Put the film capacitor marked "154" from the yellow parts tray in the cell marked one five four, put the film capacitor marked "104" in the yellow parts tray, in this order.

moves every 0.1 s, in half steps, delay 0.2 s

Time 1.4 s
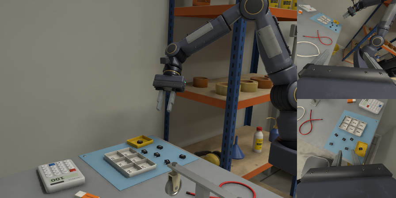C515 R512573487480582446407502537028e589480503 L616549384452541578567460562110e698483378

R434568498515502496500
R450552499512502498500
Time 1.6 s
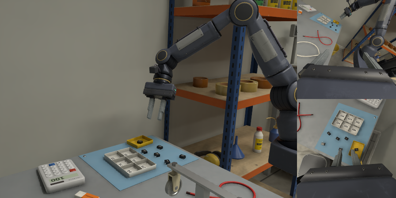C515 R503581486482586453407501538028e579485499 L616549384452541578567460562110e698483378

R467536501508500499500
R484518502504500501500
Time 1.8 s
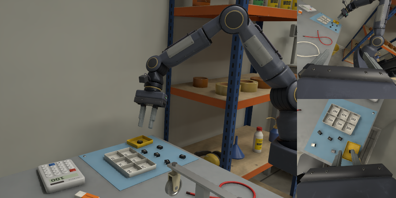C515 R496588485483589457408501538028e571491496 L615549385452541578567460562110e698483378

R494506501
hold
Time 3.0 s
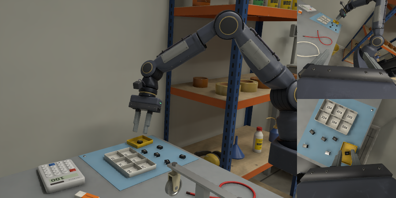C515 R493592486483590460408500539028e566495494 L616549385452541578567460562110e698483378

R504534499
R504528499
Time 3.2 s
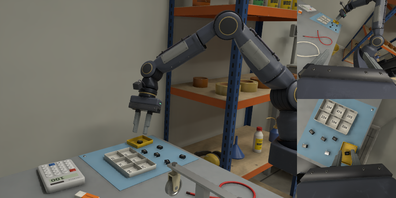C515 R493593486483590460408500538028e565496494 L616549385452541578567460562110e698483378

R502520500
R502514500
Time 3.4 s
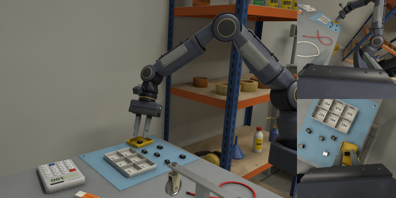C515 R493597485483590461408500539024e564497494 L616549385452541578567460562110e698483378

hold
hold
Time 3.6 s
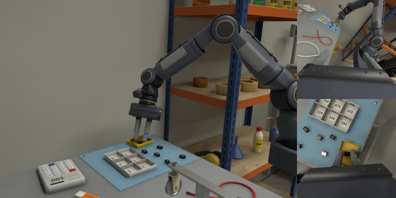C515 R493600485483590461408500539024e563498494 L616549385452541578567460562110e698483378

hold
R502498500500500500476
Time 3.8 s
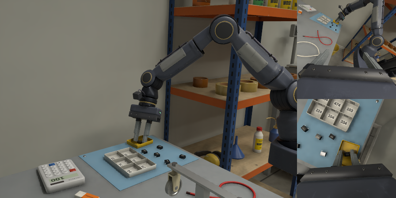C515 R493601485483590461408500539024e563499494 L616549385452541578567460562110e698483378

hold
hold
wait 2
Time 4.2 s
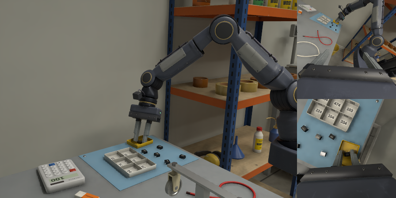C515 R493601485483590461408500539024e563499494 L616549385452541578567460562110e698483378

hold
hold
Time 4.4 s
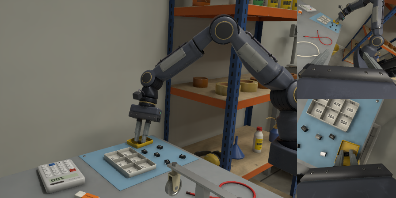C515 R493601485483590461408500539017e563499494 L616549385452541578567460562110e698483378

hold
R502476500
R501454492500502500500
R500450462500510500500
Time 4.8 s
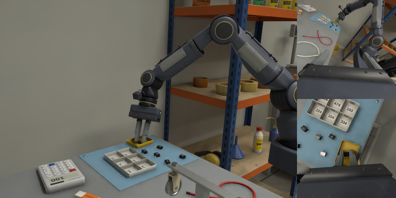C515 R493601485483590461408500539017e563499494 L616549385452541578567460562110e698483378

R496460431498518500500
R493470412500524502500
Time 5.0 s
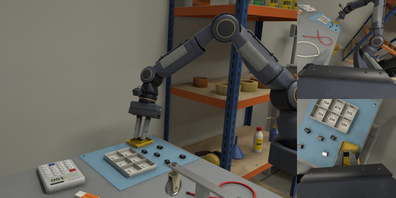C515 R493596485483590461408500540017e565497493 L615549385452541578567460562110e698483378

R491480406500528502500
R492488404498528502500
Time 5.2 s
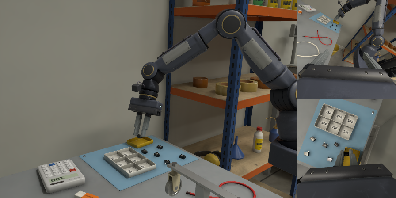C515 R492592477480590461411500546017e567494490 L616549385452541578567460562110e698483378

R493494406498528502500
R491498406500530502500
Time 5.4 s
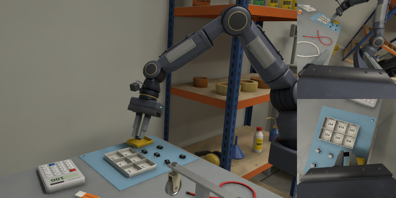C515 R491590467476590464417500555017e569492485 L616549385452541578567460562110e698483378

R491500406500530502500
R492506414500528502500
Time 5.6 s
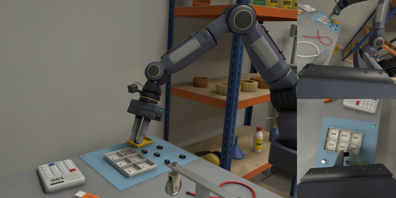C515 R490589454471590466425500566017e571491476 L616549385452541578567460562110e698483378

R494510426500524502500
R497512449498516500500
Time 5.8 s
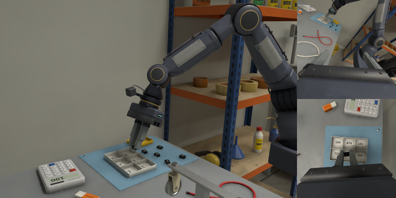C515 R489590446468589469431500572017e572492472 L616549384452541578567460562110e698483378

R498512471498508500500
R500508488
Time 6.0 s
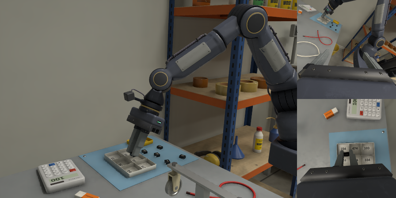C515 R488591437464589473438499578017e573493464 L616549384452541578567460562110e698483378

L502500502
hold
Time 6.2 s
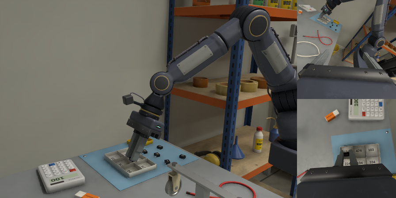C515 R488593434464589473441500581017e572495461 L616549384452541578567460562110e698483378

hold
R502512502
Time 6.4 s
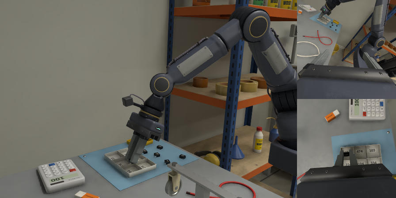C515 R488593433464589473441500581017e572495461 L616549385452541578567460562110e698483378

R502524502
R502530502
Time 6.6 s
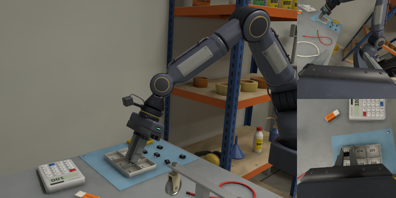C515 R488593433464589473441500581017e572495461 L616549385452541578567460562110e698483378

R502528500
R502520500
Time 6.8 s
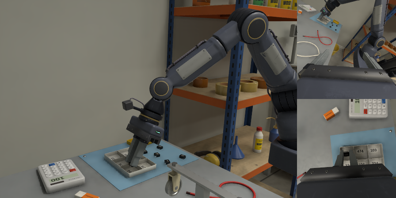C515 R488597433464589473441500581017e571496461 L616549385452541578567460562110e698483378

R502512502500498500510
R502504500500498500505
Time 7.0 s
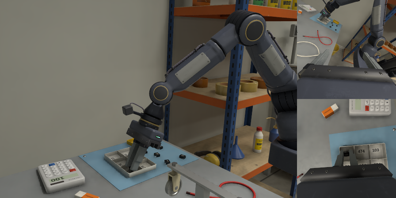C515 R488600433464589473441500581017e570498460 L616549385452541578567460562110e698483378

R502500500
hold
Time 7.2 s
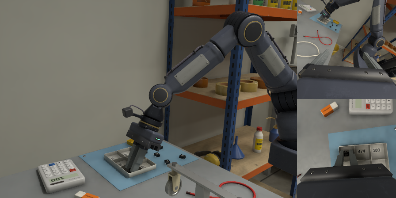C515 R488601433464589473440500580017e569499460 L616549385452541578567460562110e698483378

hold
hold
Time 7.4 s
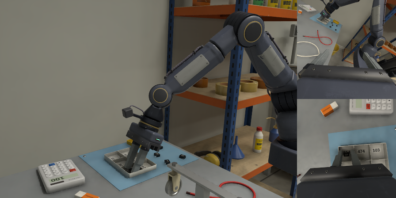C515 R488601433464589473440500580027e569499460 L616549385452541578567460562110e698483378

hold
hold
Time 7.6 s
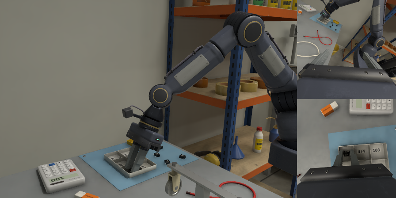C515 R488601433464589473440500580022e569499460 L616549385452541578567460562110e698483378

R502474502
R507452509500502500500
R527448534500506500500
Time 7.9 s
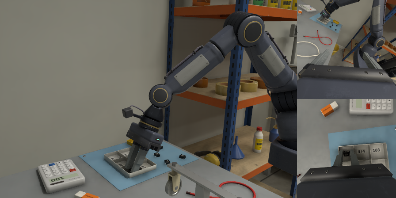C515 R488601433464589473440500580022e569499460 L616549385452541578567460562110e698483378

R547458563502508498506
R557472579502510498500
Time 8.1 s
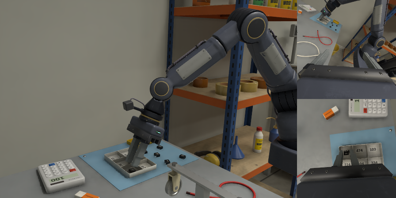C515 R489595435464589473441500581022e571496461 L616549385452541578567460562110e698483378

R559488581503512496500
R557500579503512496500
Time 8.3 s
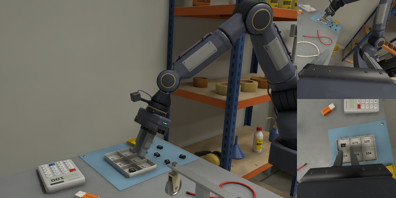C515 R495591443463590475444500583022e576490465 L616549385452540578567460562110e698483378

R550508570503510496500
R537514552
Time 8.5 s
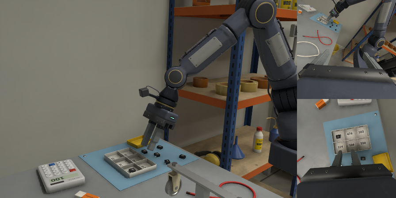C515 R501590452463590478448500585028e580486470 L616549385452541578567460562110e698483378

R520516529500504498500
R510512512
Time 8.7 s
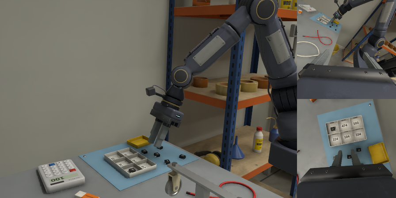C515 R506592459463591480451500587028e582483475 L616549385452540578567460562110e698483378

hold
hold
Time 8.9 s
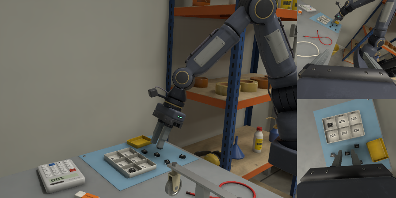C515 R507593461464591480452500588028e582483477 L616549385452541578567460562110e698483378

hold
R500510502
R500522502
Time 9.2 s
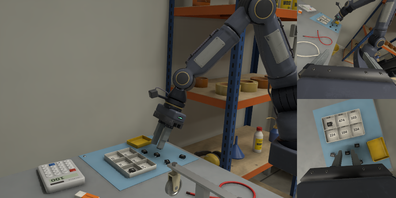C515 R507594461464591480452500588028e582483477 L616549385452541578567460562110e698483378

R500528502
R502526500
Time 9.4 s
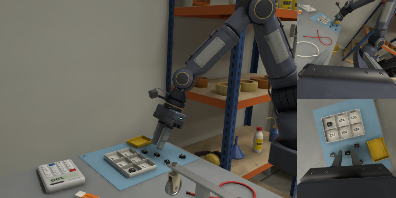C515 R507595461464591480452500588028e582483477 L616549385452541578567460562110e698483378

R502520500
R502514500
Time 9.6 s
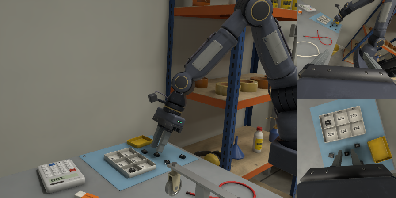C515 R507598461464591480452500588028e579485477 L616549385452541578567460562110e698483378

hold
hold
